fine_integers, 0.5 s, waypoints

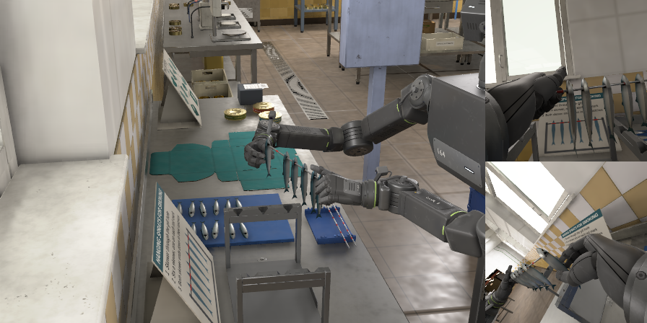R 531 -256 265, -17 98 -2, 98 17 -1, 13, tips 13 25 104, 20 52 105, 5 50 105, -9 35 48, -18 35 43. L 511 9 278, 59 -64 -49, -73 -15 -66, 0, tips 46 -84 65, 19 -39 47, 4 -38 45, -11 -35 39, -25 -37 43. Base. Camera 1009 1180 890, -25 -89 -39, -96 28 -2
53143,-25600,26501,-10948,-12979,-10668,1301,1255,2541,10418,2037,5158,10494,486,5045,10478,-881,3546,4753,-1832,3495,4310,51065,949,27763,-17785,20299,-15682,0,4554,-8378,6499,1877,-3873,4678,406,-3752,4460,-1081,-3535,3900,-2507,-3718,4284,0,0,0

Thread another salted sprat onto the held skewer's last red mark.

52745,-23164,26496,-10925,-12808,-10705,0,1375,3662,10107,1864,4572,10326,463,4516,10267,-896,3559,4726,-1789,3461,4308,51068,953,27777,-17796,20290,-15712,0,4548,-8386,6490,1894,-4021,4607,406,-3938,4368,-1097,-3721,3828,-2524,-3794,4318,0,9,-1
